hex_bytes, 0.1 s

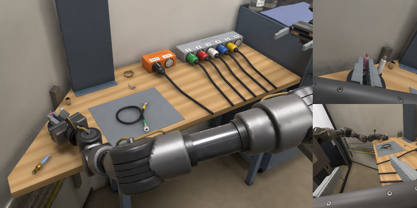R 498 495 984, -82 12 -55, -55 6 83, 110. L -334 664 743, -73 11 68, 68 -1 73, 9. Camera 728, 1 63 78, 100 -2 0

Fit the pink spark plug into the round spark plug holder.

8008008008008008000007FA800801800800800C7A
